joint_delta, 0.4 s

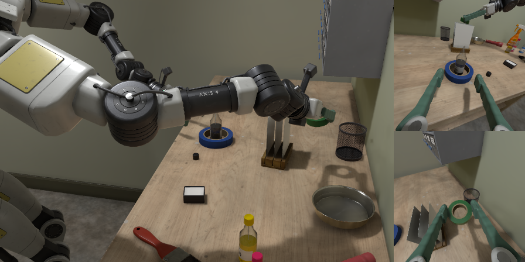R joints 88 45 -45 52 -47 8 44, 860 -445 184, 75 46 -47, 55 -83 8, 59. L joints 99 22 -119 93 20 -16 -102, 630 -81 67, 51 -80 -32, -84 -54 1, 81. Torso joints 480. Camera 202 -1286 670, 30 83 -46, 93 -36 -3

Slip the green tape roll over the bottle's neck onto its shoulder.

R523529484591409563449495 L458518496477591571444479
